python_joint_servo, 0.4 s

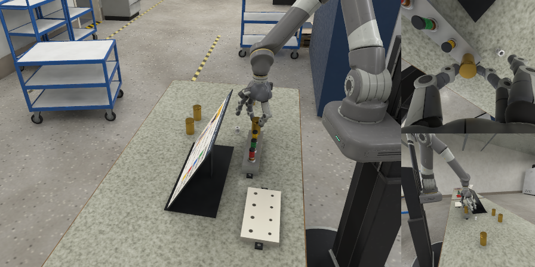R joints 91 33 62 133 -60 48 57, 372 -222 121, 0 0 -100, 46 -89 0, 34, tips 0 -30 175, 30 95 176, 0 27 178, -30 99 175. Torso joints 857. Base. Camera 652 1032 854, -3 -84 -54, -100 5 -2
arm.servo_j([1.580, 0.578, 1.086, 2.318, -1.044, 0.831, 0.994])
arm.gripper.move(0.034)
arm.move_thumb(0.000, -0.030, 0.175)
arm.move_index(0.030, 0.095, 0.176)
arm.move_middle(0.000, 0.027, 0.178)
arm.move_ring(-0.030, 0.099, 0.175)
torso.move(0.857)
base.move(0.000, 0.000, 0.000)

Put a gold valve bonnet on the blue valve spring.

arm.servo_j([1.580, 0.579, 1.085, 2.316, -1.047, 0.831, 0.989])
arm.gripper.move(0.043)
arm.move_thumb(0.000, -0.034, 0.176)
arm.move_index(0.030, 0.094, 0.176)
arm.move_middle(0.000, 0.033, 0.178)
arm.move_ring(-0.030, 0.099, 0.174)
base.move(0.000, 0.000, -0.001)
